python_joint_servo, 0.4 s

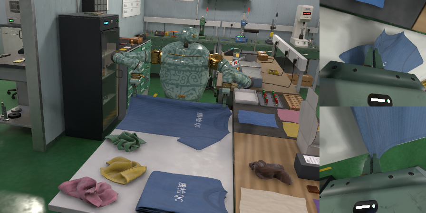R joints 105 63 -94 113 -127 100 -68, 502 -305 926, 16 -1 -99, 99 -5 16, 4. L joints 68 51 -44 105 117 -132 -5, 532 310 924, 15 -2 -99, 99 -6 16, 4. Torso joints 250. Base. Camera 2539 157 1599, -93 -13 -34, -15 99 5
right.servo_j([1.841, 1.092, -1.640, 1.967, -2.212, 1.749, -1.181])
right.gripper.move(0.004)
left.servo_j([1.189, 0.896, -0.771, 1.827, 2.041, -2.308, -0.081])
left.gripper.move(0.004)
torso.move(0.250)
base.move(0.000, 0.000, 0.000)

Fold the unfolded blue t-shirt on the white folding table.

right.servo_j([1.956, 1.127, -1.584, 2.020, -2.227, 1.818, -1.200])
right.gripper.move(0.000)
left.servo_j([1.320, 0.933, -0.765, 1.879, 2.106, -2.334, -0.030])
left.gripper.move(0.001)
